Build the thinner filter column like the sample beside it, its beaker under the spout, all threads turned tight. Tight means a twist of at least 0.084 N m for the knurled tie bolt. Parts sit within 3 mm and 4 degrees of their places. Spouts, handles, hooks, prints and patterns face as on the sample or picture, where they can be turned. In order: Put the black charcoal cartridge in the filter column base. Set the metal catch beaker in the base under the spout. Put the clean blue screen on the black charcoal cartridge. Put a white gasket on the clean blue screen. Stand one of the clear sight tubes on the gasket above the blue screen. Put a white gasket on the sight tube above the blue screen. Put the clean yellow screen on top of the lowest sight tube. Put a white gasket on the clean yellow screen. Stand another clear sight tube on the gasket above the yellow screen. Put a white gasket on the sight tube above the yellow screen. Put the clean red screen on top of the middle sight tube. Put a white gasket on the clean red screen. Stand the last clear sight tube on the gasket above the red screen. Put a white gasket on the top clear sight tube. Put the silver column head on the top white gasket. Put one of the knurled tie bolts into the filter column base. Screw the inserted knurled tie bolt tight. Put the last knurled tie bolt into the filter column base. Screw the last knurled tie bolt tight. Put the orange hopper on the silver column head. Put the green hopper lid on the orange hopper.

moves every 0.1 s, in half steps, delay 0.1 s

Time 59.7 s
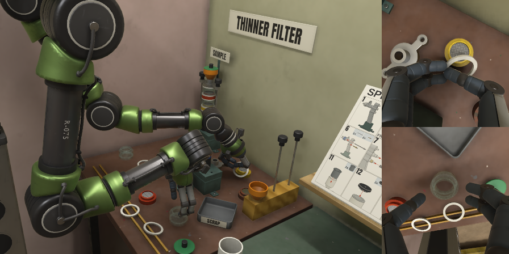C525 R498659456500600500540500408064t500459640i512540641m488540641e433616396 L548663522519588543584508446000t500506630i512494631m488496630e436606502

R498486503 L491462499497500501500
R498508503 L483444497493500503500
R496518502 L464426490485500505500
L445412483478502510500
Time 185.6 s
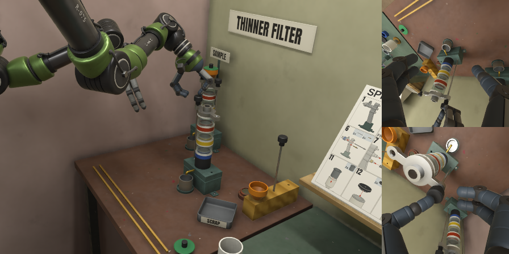C525 R506596520517598496405518525033t500475629i512525631m488525631e450557446 L464602510541589479493526596090t500554646i512447647m488447647e363576484

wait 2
R491504483
R484504472t500499501
R470506480
R463506499
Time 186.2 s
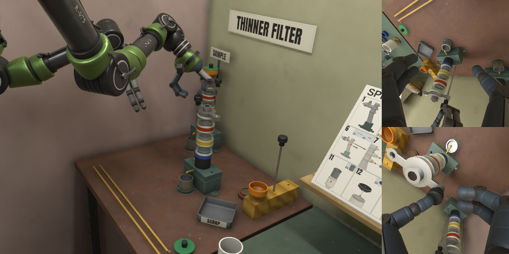C525 R505596519517598496405518525034t500474629i512525631m488525631e450559445 L464602511541589479493526596090t500554646i512447647m488447647e363576484

R472506523
R492506537t500501501
R517506534
R537504520t500501501
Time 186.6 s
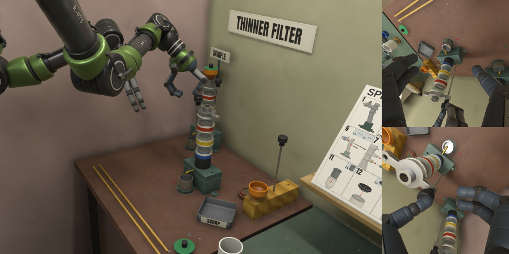C525 R501597521518598496405518525035t500473629i512525631m488525631e448558446 L463602510541589479493526596090t500554646i512447647m488447647e363576484

R540506491 L500500500
R532506466
R506506452
R480506453t500497502
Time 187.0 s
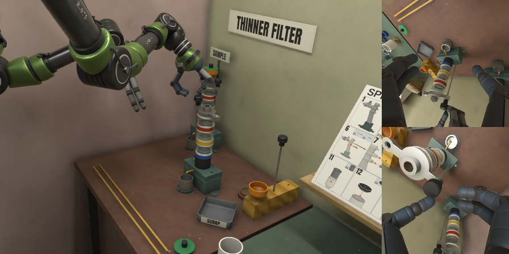C525 R507597523518598496405518525032t500476629i512525631m488525631e451556448 L463602511541589479493526596090t500554646i512447647m488447647e363576484

R462504475
R456506499
R470506526
R491506539t500500501
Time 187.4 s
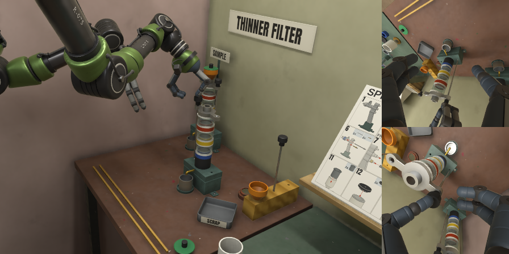C525 R502597518518598496405518525035t500472630i512525631m488525631e448559445 L463602510541589479493526596090t500554646i512447647m488447647e363576484

R517506534
R538506518t500500501
R541506490t500500501
R532506466
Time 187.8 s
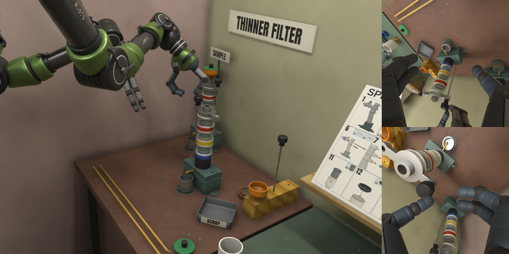C525 R504597524518598496405518525034t500474630i512525631m488525631e450556449 L463602511541589479493526596090t500554646i512447647m488447647e363576484

R505506454
R480506455t500498501
R462506475
R456506499
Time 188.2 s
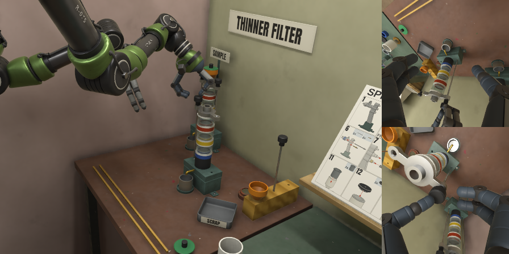C525 R506597519518598496405518525033t500474630i512525631m488525631e450559445 L464602511541589479493526596090t500554646i512447647m488447647e363576484

R469506524
R491506539
R517506534t500501500
R537504520
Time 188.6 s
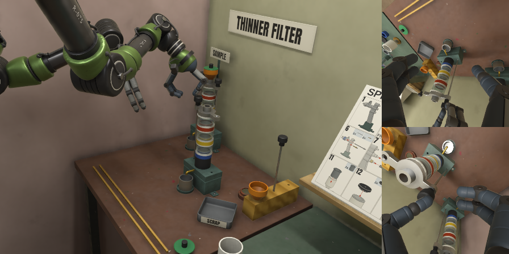C525 R501597521518598496405518525035t500473630i512525631m488525631e448558446 L463602510541589479493526596090t500554646i512447647m488447647e363576484

R540504491
R531504467
R505504454
R481504454
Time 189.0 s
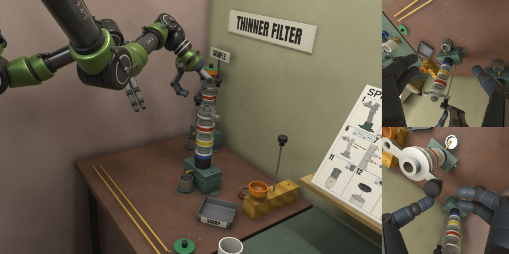C525 R507597522517598496405518525033t500475629i512525631m488525631e451556448 L463602511541589479493526596090t500554646i512447647m488447647e363576484

R462504475
R456504499
R468504525
R490504540
